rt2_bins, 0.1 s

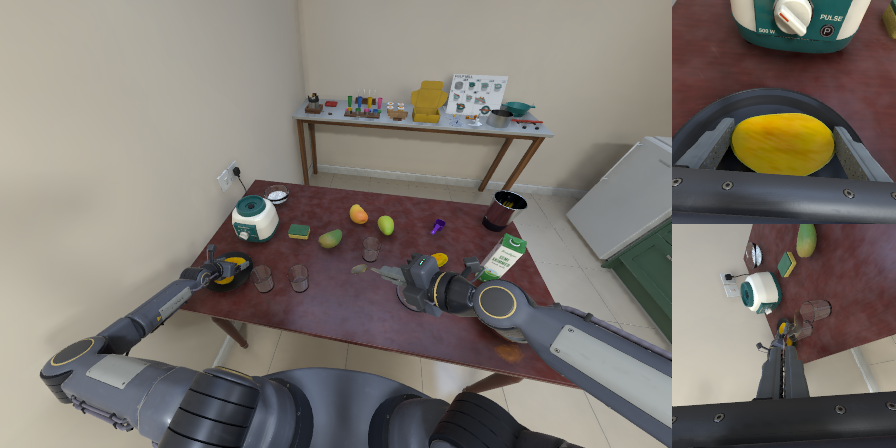R 332 -79 1146, 54 63 -55, -33 -44 -83, 2. L 559 495 776, 75 -7 -66, -8 -100 1, 98. Base. Head 6 46. Camera 51 8 1584, 69 7 -72, 10 -100 0

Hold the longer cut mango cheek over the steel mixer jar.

0 128 128 128 128 128 128 254 128 128 128 128 128 128 31 128 128 128 128 128
